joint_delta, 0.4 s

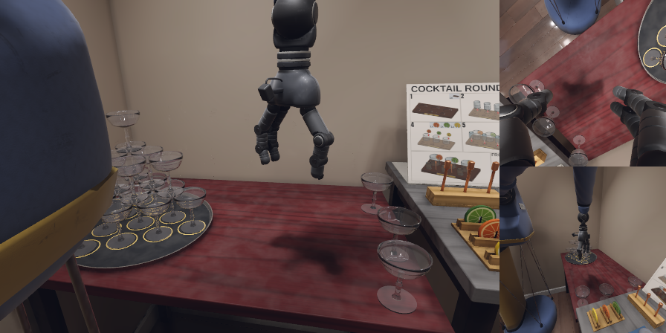R joints 110 51 -124 132 -68 -3 115, 556 -276 255, 0 0 -100, 62 79 1, 104, tips 0 -64 177, 15 62 178, -15 62 178. Torso joints 804. Camera -13 -315 446, 92 20 -34, 21 -98 -3

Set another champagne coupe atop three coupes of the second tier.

R496613459502492456422501t500500500i500500500m500500500 T503
